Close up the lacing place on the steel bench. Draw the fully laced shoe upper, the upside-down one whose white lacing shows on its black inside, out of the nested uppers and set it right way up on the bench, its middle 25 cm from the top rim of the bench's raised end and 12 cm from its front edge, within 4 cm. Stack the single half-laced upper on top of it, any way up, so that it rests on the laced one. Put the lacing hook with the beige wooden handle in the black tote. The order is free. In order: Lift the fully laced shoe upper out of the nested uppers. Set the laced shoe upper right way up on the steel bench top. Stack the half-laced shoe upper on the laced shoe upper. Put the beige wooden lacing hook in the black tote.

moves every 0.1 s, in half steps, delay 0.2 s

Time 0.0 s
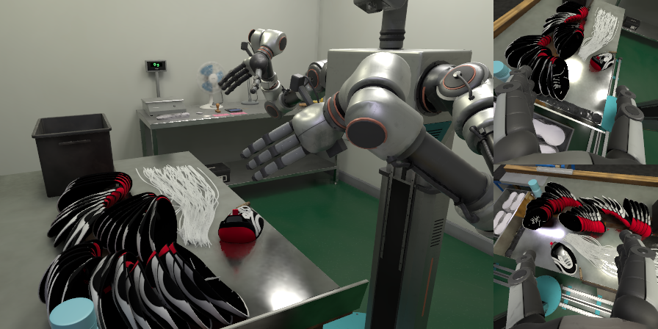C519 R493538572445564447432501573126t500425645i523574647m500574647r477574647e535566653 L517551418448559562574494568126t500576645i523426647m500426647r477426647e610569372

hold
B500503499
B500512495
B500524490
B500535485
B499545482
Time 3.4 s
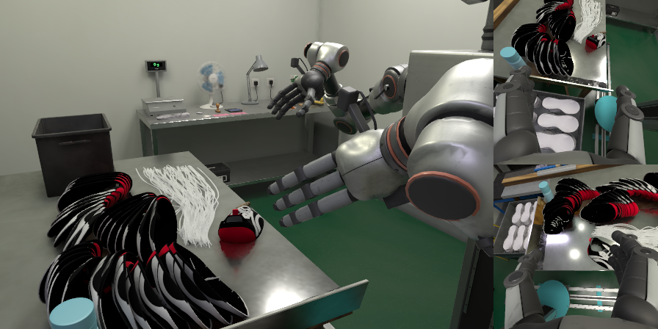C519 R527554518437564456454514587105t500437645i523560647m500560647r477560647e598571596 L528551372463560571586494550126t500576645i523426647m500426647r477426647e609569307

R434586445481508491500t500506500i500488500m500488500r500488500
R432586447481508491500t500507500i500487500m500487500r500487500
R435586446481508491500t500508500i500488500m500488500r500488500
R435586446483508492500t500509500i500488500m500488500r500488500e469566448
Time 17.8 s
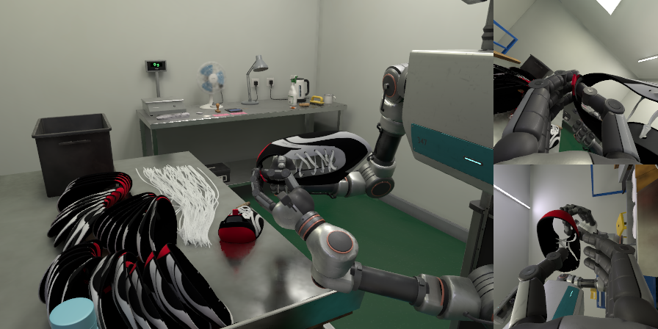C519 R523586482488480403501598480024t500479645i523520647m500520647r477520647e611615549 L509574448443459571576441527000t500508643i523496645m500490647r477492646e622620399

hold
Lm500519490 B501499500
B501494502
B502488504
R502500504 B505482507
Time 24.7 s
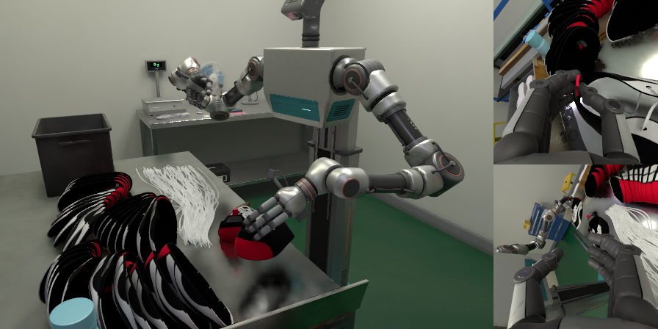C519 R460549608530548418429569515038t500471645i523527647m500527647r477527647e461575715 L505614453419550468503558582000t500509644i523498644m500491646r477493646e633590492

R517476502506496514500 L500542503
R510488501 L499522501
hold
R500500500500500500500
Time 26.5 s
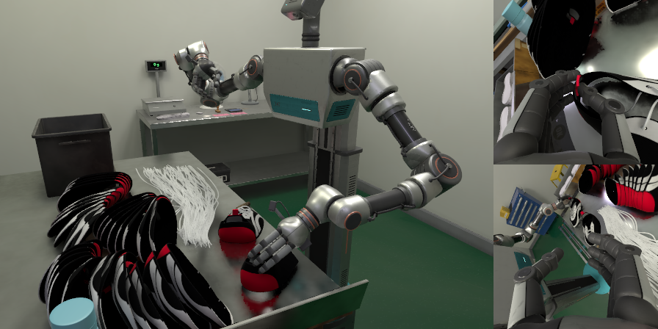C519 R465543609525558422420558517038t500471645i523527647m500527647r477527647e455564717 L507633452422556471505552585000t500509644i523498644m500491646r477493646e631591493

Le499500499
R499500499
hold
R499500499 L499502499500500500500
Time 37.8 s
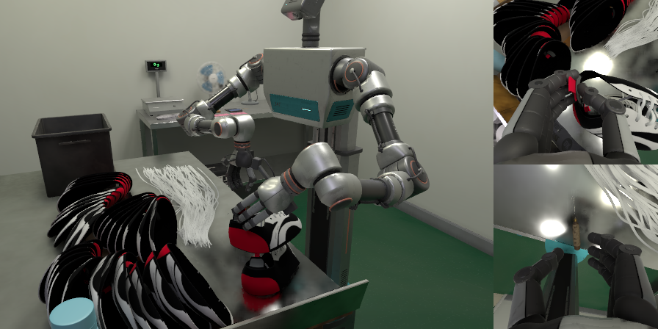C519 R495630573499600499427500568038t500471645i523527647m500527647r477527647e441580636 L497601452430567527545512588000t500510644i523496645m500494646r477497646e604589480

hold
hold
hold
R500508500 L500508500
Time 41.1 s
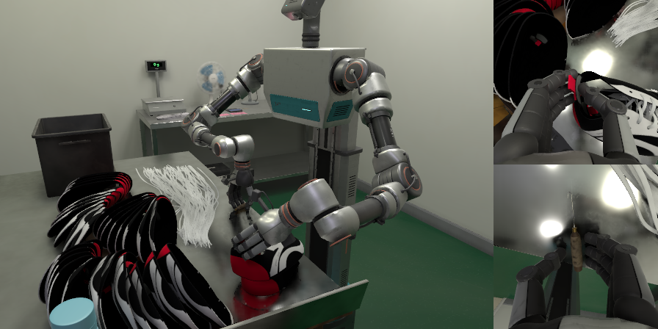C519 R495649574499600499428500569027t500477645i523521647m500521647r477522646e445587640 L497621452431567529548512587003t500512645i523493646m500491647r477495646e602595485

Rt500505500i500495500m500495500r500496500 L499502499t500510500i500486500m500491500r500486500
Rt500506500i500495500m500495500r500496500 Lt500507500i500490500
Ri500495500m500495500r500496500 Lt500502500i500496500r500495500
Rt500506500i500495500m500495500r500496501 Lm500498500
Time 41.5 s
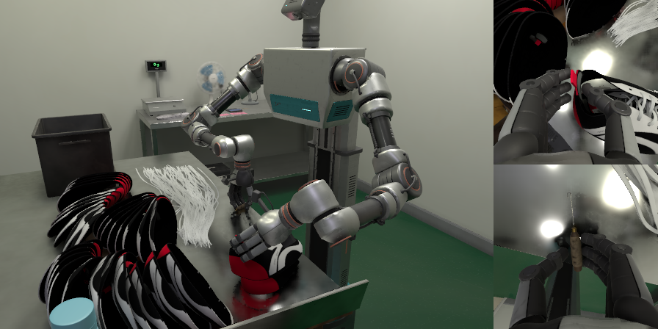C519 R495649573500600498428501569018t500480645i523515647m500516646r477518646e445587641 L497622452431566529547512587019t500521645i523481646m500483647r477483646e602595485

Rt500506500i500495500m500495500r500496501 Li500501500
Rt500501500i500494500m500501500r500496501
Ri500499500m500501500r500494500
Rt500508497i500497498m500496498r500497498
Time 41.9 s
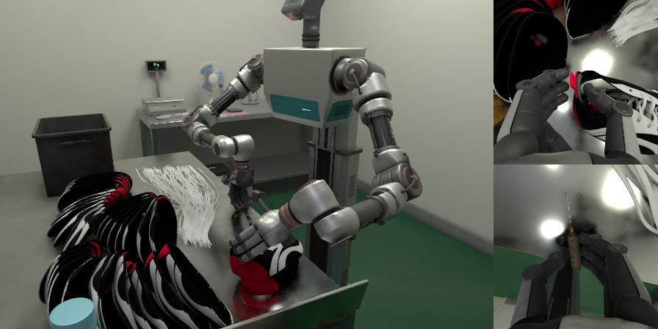C519 R495649573500600498428501569014t500482646i523511647m500513647r477514647e445587641 L497621452431566529547512587021t500521645i523481646m500482647r477481646e602595485

Rt500519492i500492496m500490497r500493497
Rt500528486i500486494m500485494r500489495
Rt500529484i500485493m500485494r500487494
Rt500528485
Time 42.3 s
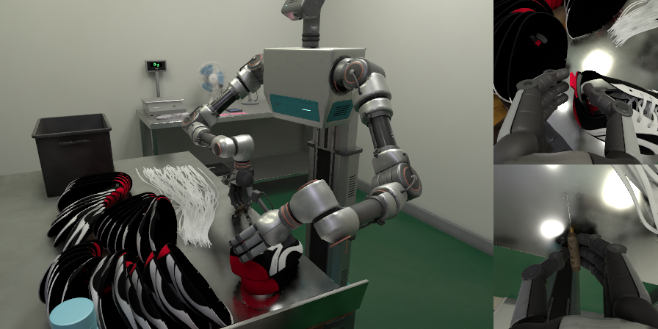C519 R495649573500600498428501569011t500483645i523510647m500512646r477513646e445587641 L497621452431566529547512587021t500521645i523481646m500481647r477481646e602595485

hold
Rt500527486r500487495 L500498500
L500494500
R499502501 L503488500
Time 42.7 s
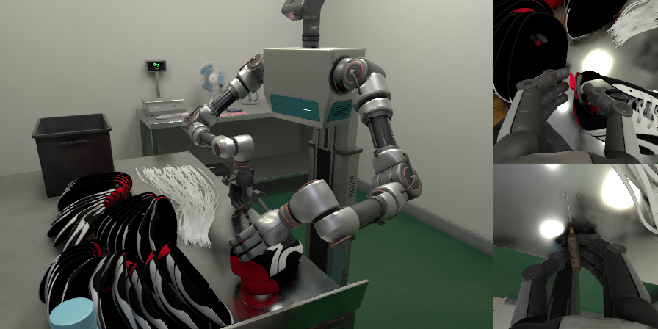C519 R495649573499600498428501569010t500484645i523510647m500512646r477513646e445587641 L497621452431566529547512587021t500521645i523481646m500481647r477481646e602595485

R499494501 L504482498
R499482501 L504478498
R500470500 L504476498
R500456500 L506474497
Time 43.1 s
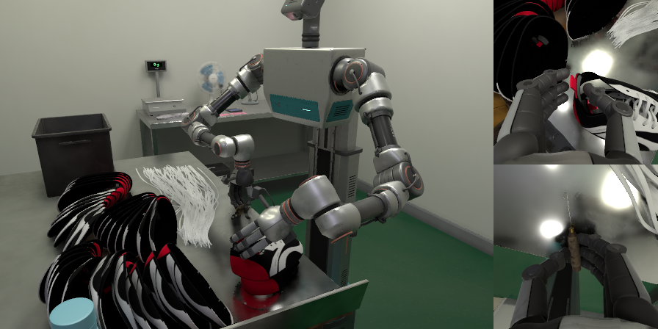C519 R495647574499600499428500569010t500484645i523510647m500512646r477513646e444586640 L498618451431567529547512587021t500521645i523481646m500481647r477481646e603594484

R500440500 L506472497
R499426501 L506470497
R494414503499496501500 L506468497
R483408509494488503500 L504466498
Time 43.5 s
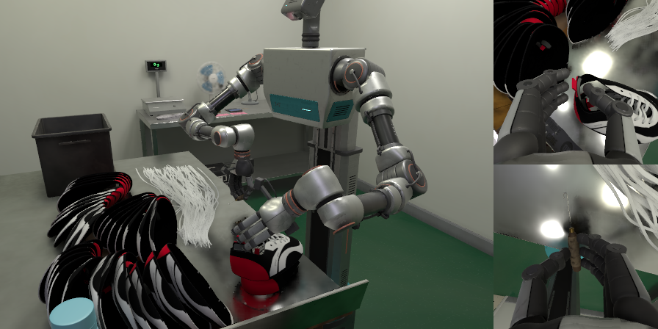C519 R495634574499600498428501569010t500484645i523510647m500512646r477513646e441581638 L499611451431566529547512587021t500521645i523481646m500481647r477481646e604592482

R468406519489478503500 L504464498
R453402530482468505500e456440555 L504458498e498488490
R440402537478460506500 L503446500e495486487
R430402541476454508500 L503438500e494480483
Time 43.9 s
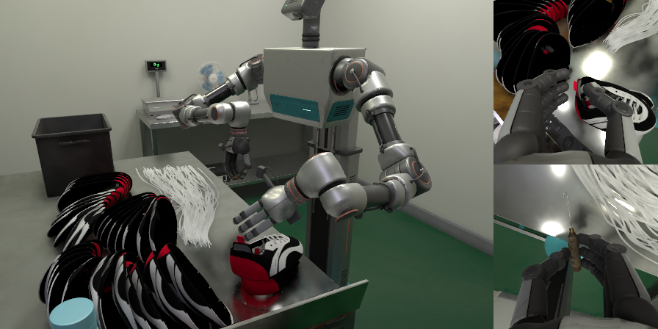C519 R488613577497599489418504557010t500484645i523510647m500512646r477513646e433570644 L500603450431566529547512587021t500521645i523481646m500481647r477481646e605589480

R429404543473452508500 L504436498
R430406541473452508500 L506436497
R430406541473452508500 L504438498
R430408539473454508500 L504440498
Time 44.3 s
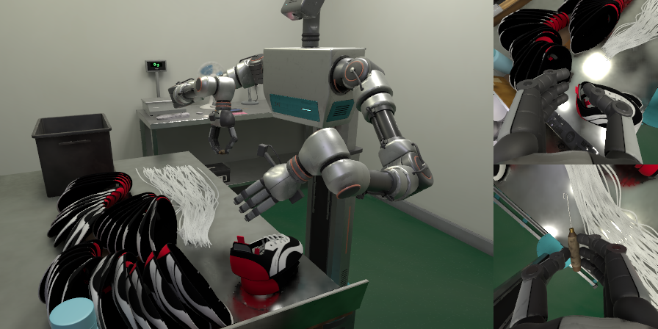C519 R473592586499595469403506523010t500484645i523510647m500512646r477513646e427553671 L501589450431567529547512587021t500521645i523481646m500481647r477481646e604584476

R434414537476456508500 L504444498
R443428531480464506500 L503452497
R454444522483472503500 L503462497
R469466512489482503500 L501478499e491494495
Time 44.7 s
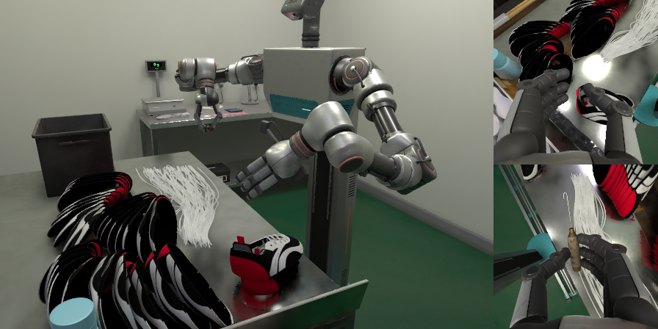C519 R460573594506588453400502490010t500484645i523510647m500512646r477513646e434542699 L502577450431567528547512587021t500521645i523481646m500481647r477481646e603579472

R486486506m500484493 L500492500
L499500499
R499500499499500499500
hold
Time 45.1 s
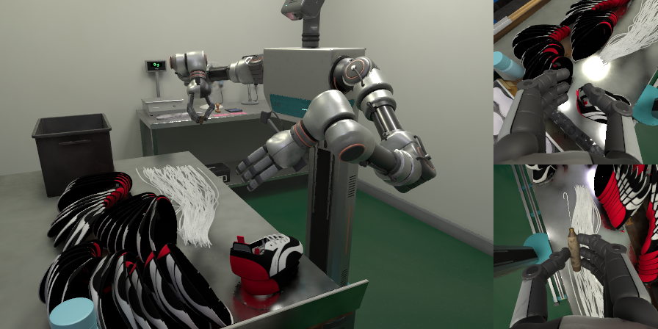C519 R456568596509586450402500482010t500484645i523510647m500512646r477513646e437539704 L502574449431566529548512587021t500521645i523481646m500481647r477481646e602578472

hold
B500498502
B499494507
R500502500 B497487515
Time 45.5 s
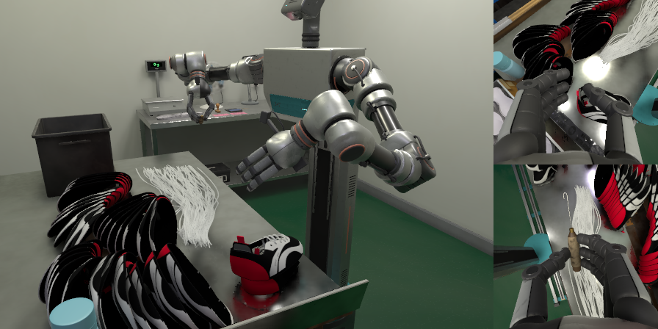C519 R456568596509586449402500482010t500484645i523510647m500512646r477513646e437540705 L502574449431566529547512587021t500521645i523481646m500481647r477481646e602578472

L500498503 B496480523
B494473530
B491466537
B489460544
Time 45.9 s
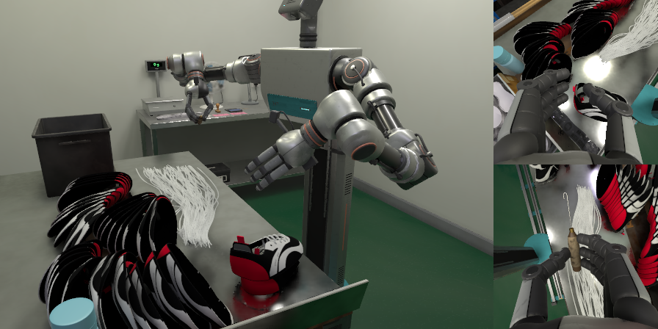C519 R454568596512586450403500476010t500484645i523510647m500512646r477513646e428540703 L510574453429566524542512590021t500521645i523481646m500481647r477481646e608578482

B487454550
Rt500526487 B483450556
B479446560
B475443563
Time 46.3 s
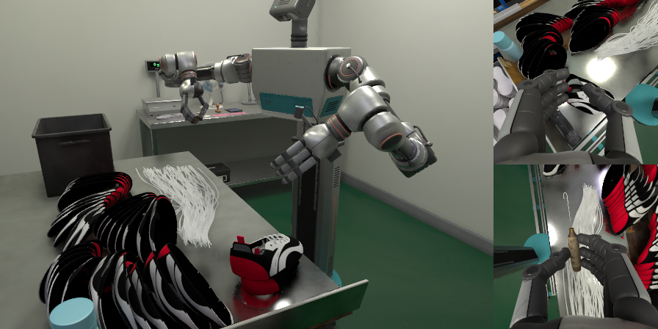C519 R450569598520586453408500461010t500484645i523510647m500512646r477513646e409540700 L527574465426566513528512595021t500521645i523481646m500481647r477481646e620578508

B470441566
B467440569
B463441570
B459443570
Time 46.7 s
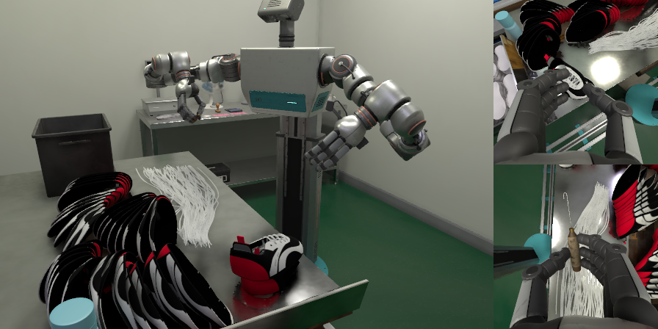C519 R449568604529586457417500444010t500484645i523510647m500512646r477513646e387540695 L551574489425566498508512599021t500521645i523481646m500481647r477481646e633578550

B457446569
B456450568
B455454565
B455459562
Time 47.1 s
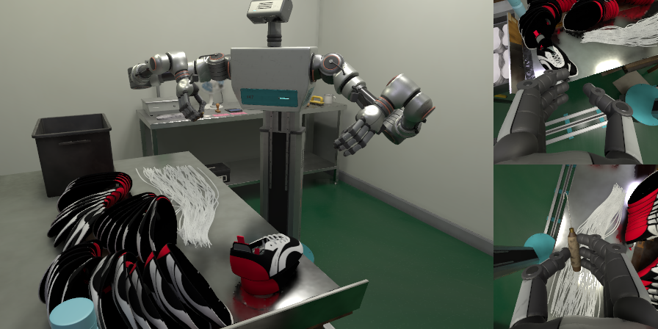C519 R452568613537586465431500427010t500484645i523510647m500512646r477513646e372540689 L576574522427566482486512598021t500521645i523481646m500481647r477481646e643578599

B457464558
B460470553
B463475547
B468480541
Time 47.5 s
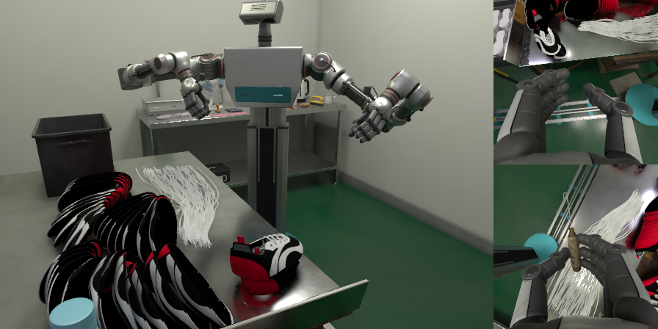C519 R457568623543586472445500416010t500484645i523510647m500512646r477513646e365540683 L595574556432566469469512594021t500521645i523481646m500481647r477481646e648578644

B473484534
B478488527
B484492520
B491495512
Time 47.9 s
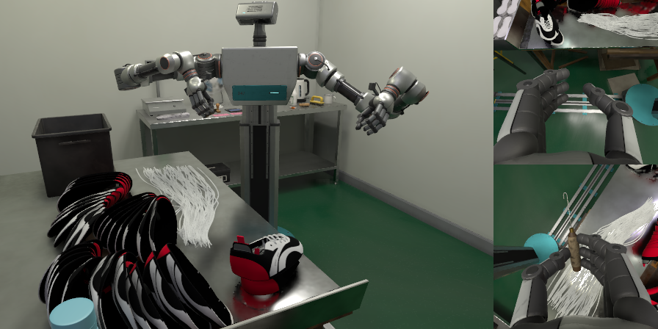C519 R461568629546586477455500411010t500484645i523510647m500512646r477513646e363540680 L606574578436566462459512590021t500521645i523481646m500481647r477481646e649578671

hold
hold
hold
hold
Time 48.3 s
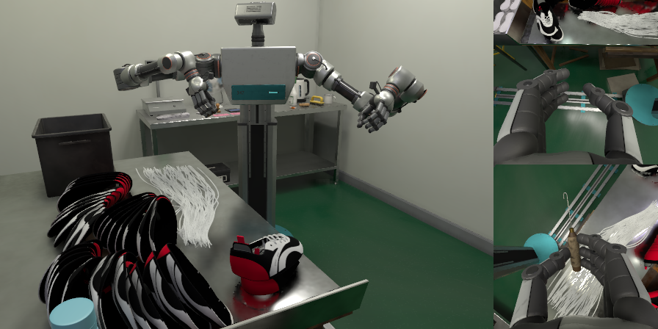C519 R462568630546586478457500410010t500484645i523510647m500512646r477513646e363540679 L608574582436566461457512590021t500521645i523481646m500481647r477481646e649578676

Ri500485493m500483492
hold
hold
hold
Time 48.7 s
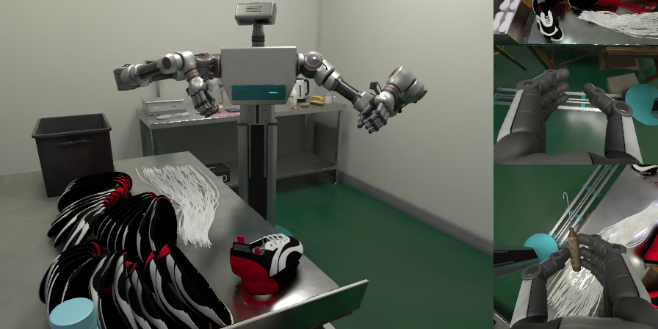C519 R462568630546586478457500410010t500484645i523510646m500512646r477513646e363540679 L608574582436566461457512590021t500521645i523481646m500481647r477481646e649578676

R477500503501504501500
R449498510503510503500
R423498515507514504500
R403498518509518505500
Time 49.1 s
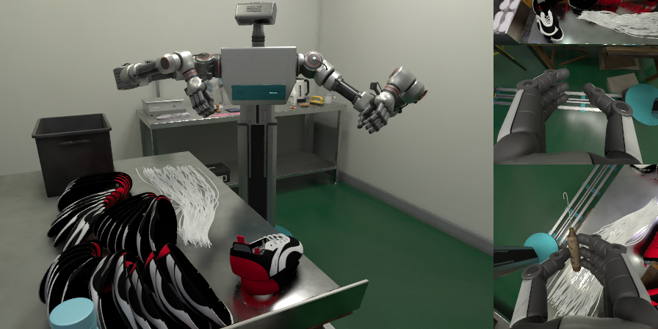C519 R457568631545586477454500411010t500484645i523510646m500512646r477513646e361537685 L608574582436566461457512590021t500521645i523481646m500481647r477481646e649578676

R389498518509520505500
R382498520510522507500
R379496520512522508500
R379498520510522510500
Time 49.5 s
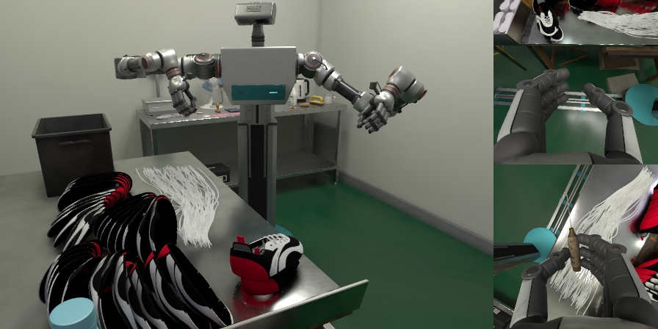C519 R433568635538590477441504420010t500484645i523510646m500512646r477513646e356526710 L608574582436566461457512590021t500521645i523481646m500481647r477481646e649578676

R379500520509524508500e511456587
R377498522510524507500e513466576
R377496522510522507500
R379498520512522508500
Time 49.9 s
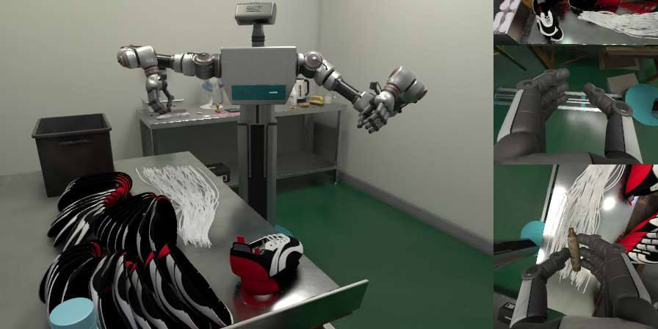C519 R406567640529593478427507432010t500484645i523510646m500512646r477513646e358516730 L608574582436566461457512590021t500521645i523481646m500481647r477481646e649578676

R379500520510522510500
R377500519510524510500
R379498517512524508500
R380498519512522508500
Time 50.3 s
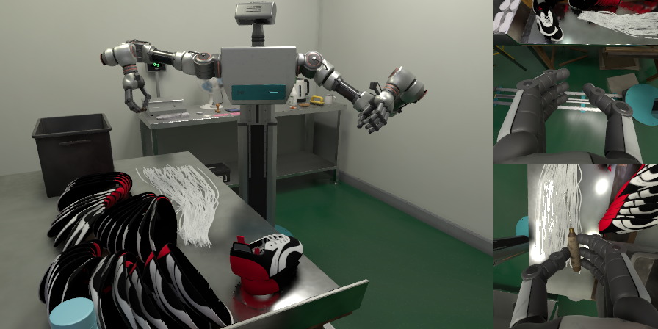C519 R379567645521596481416507446010t500484645i523510646m500512646r477513646e360510739 L608574582436566461457512590021t500521645i523481646m500481647r477481646e649578676

R379498517509522508500e501498501
R377498519509522508500t500525488
R377498519510522510500
R379500517512524511500
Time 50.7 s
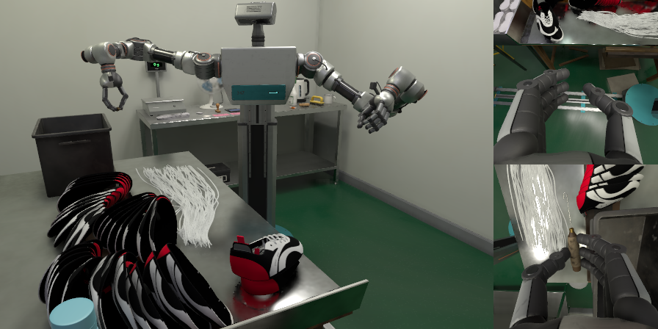C519 R352566650513598485408507461010t500484645i523510646m500512646r477513646e361509740 L608574582436566461457512590021t500521645i523481646m500481647r477481646e649578676

R379500517510524510500
R380500516510522510500
R386500516512522508500
R396500514510520507500
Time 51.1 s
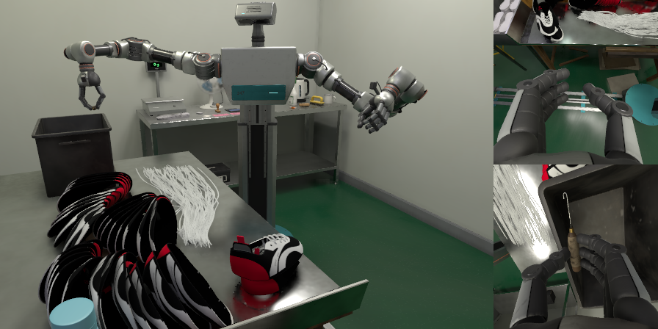C519 R325566654506599491402504478010t500484645i523510646m500511646r477513646e359509733 L608574582436566461457512590021t500521645i523481646m500481647r477481646e649578676

R417502509507516507500
R442502506504510507500
R470502502503506506500
hold
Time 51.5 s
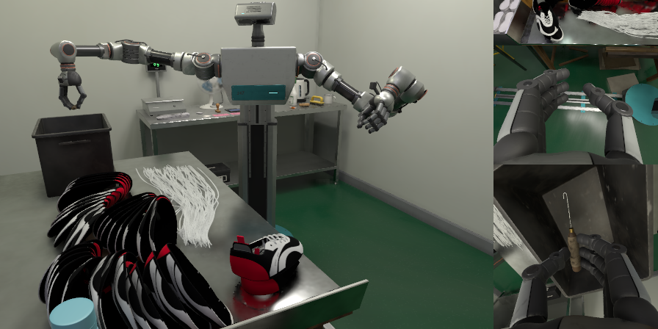C519 R306566658501600496400501490010t500484645i523510646m500511646r477513646e357513724 L608574582436567461457512590021t500521645i523481646m500481647r477481646e649578676

hold
hold
hold
hold
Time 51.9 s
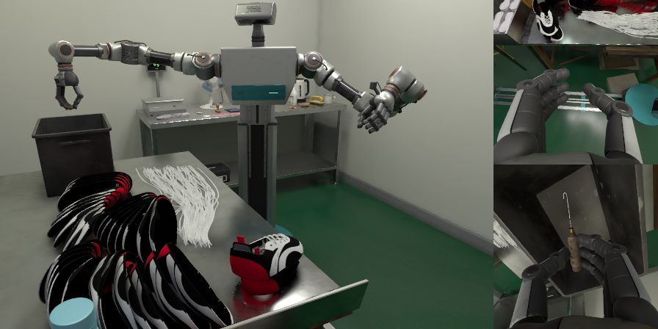C519 R305566658500600497400500492010t500484645i523510646m500511646r477513646e357513724 L608574582436566461457512590021t500521645i523481646m500481647r477481646e649578676

R500520503
R502542507
R503564511
R503582514
R502594513
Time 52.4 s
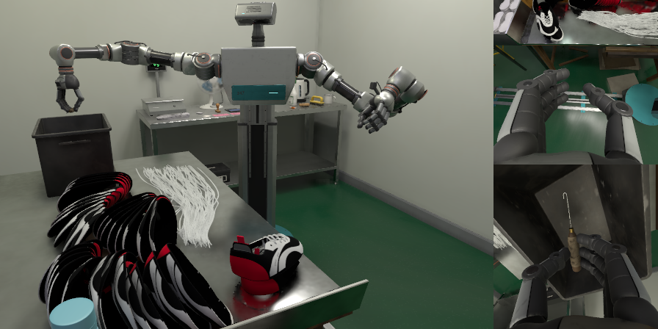C519 R305572659500600497400500491010t500484645i523510646m500511646r477513646e357513725 L608574582436566461457512590021t500521645i523481646m500481647r477481646e649578676

R502600510
R503604506
R500606503
R500606500
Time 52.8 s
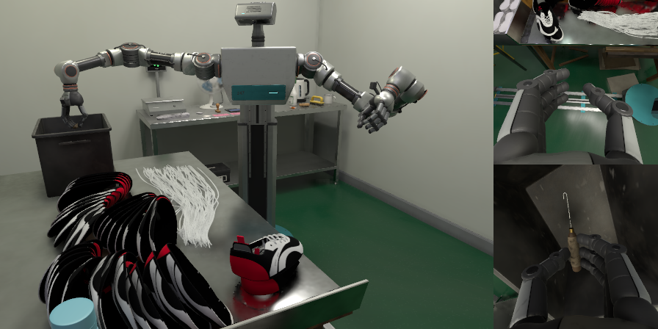C519 R306593661500600497400500491010t500484645i523510646m500511646r477513646e357517725 L608574582436566461457512590021t500521645i523481646m500481647r477481646e649578676

R500604500
R500604500
R500604500
R500602500
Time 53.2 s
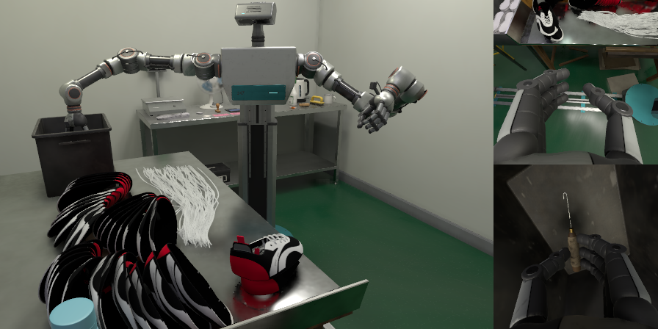C519 R306617661500600497400500492010t500484645i523510646m500511646r477513646e356525718 L608574582436566461457512590021t500521645i523481646m500481647r477481646e649578676

R500596500
R501574501
R501552501
R499536501
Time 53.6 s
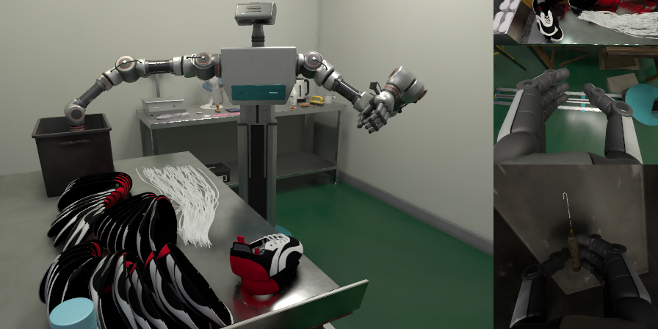C519 R306639661501600497400500491010t500484645i523510646m500511646r477513646e356535710 L608574582436566461457512590021t500521645i523481646m500481647r477481646e649578676

R500528500
R500520500
R500514500
R500506500
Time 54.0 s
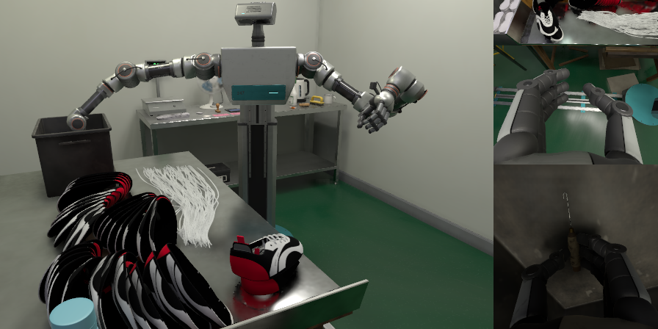C519 R306646661500600497400500491010t500484645i523510646m500511646r477513646e356539708 L608574582436566461457512590021t500521645i523481646m500481647r477481646e649578676

Rm500482491
hold
R500500500
Rt500520492i500489495m500487494r500490496
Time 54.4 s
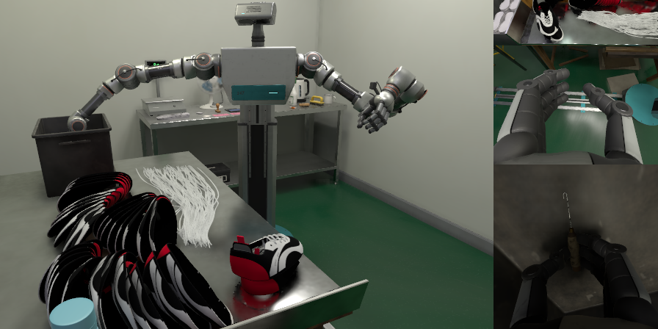C519 R306648661500600497400500491010t500484645i523510646m500511646r477512646e356540707 L608574582436566461457512590021t500521645i523481646m500481647r477481646e649578676

Rt500507498i500496499m500495499r500497499
Rt500499500i500501500m500501500r500501500
Ri500502500m500502500r500502500
Rt500499499i500502500m500502500r500502500
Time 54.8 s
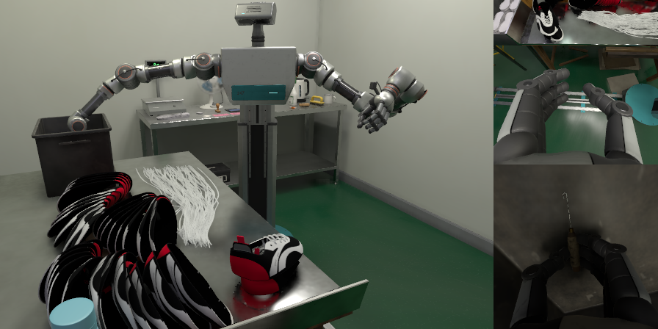C519 R306648661500600497400500491012t500482646i523510647m500512646r477513646e356540707 L608574582436566461457512590021t500521645i523481646m500481647r477481646e649578676

Rt500498499i500502500m500502500r500502500
Rt500495499i500507500m500507500r500506500
Rt500489500i500514500m500512500r500511500
Rt500485500i500518500m500517500r500516500
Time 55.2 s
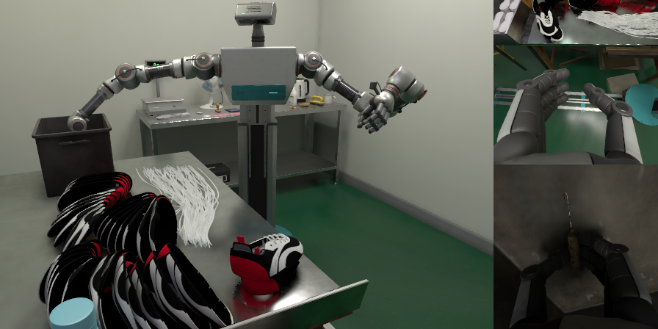C519 R306648661500600497400500491016t500480645i523513647m500514646r477515646e356540707 L608574582436566461457512590021t500521645i523481646m500481647r477481646e649578676

Rt500482500i500520500m500519500r500518500
Rt500483500i500518500m500517500r500517500
Rt500489500
Rr500507500
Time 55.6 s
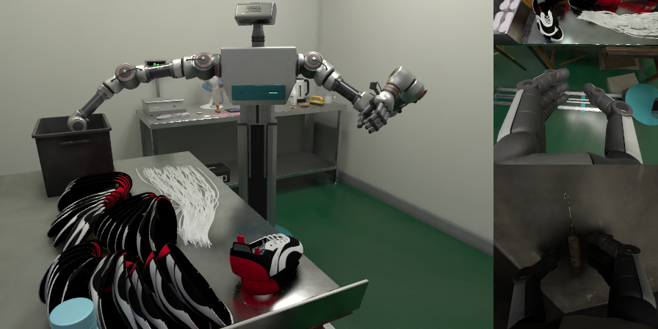C519 R306648661500600497400500491049t500466645i523532647m500532647r477532647e356540707 L608574582436566461457512590021t500521645i523481646m500481647r477481646e649578676

Rm500503500
hold
hold
R500498500
R500494500
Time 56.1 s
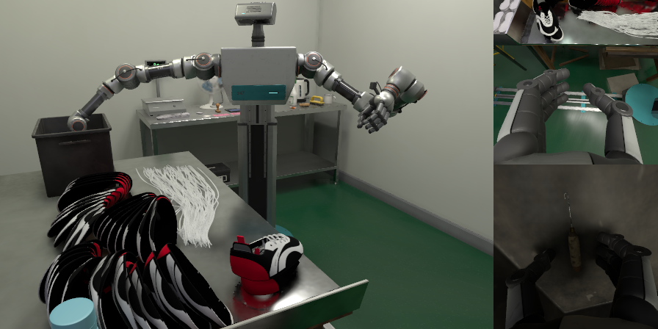C519 R306648661500600497400500491065t500458645i523541647m500541647r477541647e356540707 L608574582436566461457512590021t500521645i523481646m500481647r477481646e649578676

R500488500
R500470500
R500450500
R500428500
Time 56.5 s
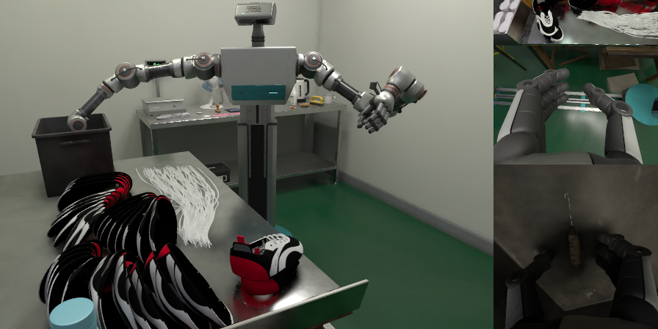C519 R306644661500600497400499491065t500458645i523541647m500541647r477541647e356537709 L608574582436566461457512590021t500521645i523481646m500481647r477481646e649578676

R500410500
R500400500
R501396499e500464541
R500394500
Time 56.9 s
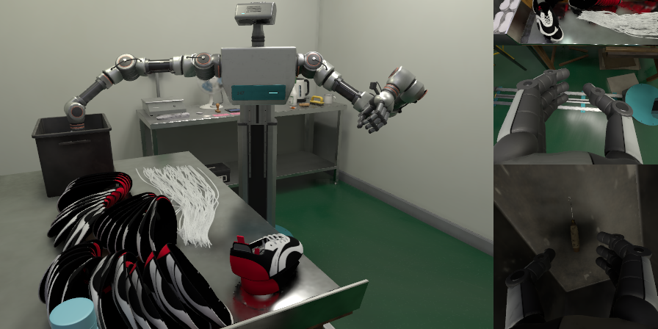C519 R306626661499600497400499491065t500458645i523541647m500541647r477541647e355527717 L608574582436566461457512590021t500521645i523481646m500481647r477481646e649578676

R500396500
R500396500
R500394500
R500394500
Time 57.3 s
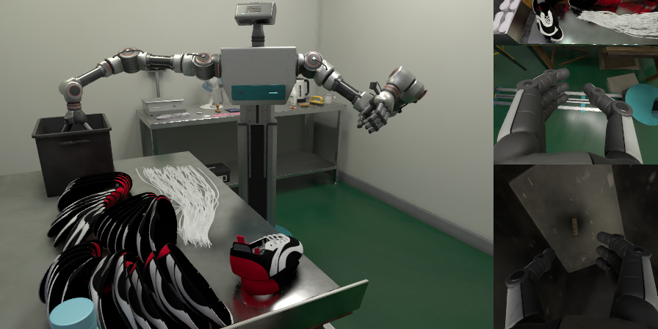C519 R306602661499600497400499491065t500458645i523541647m500541647r477541647e356519725 L608574582436566461457512590021t500521645i523481646m500481647r477481646e649578676

R500398500
R499404499
R500412497e501490501
R500430500e500496500
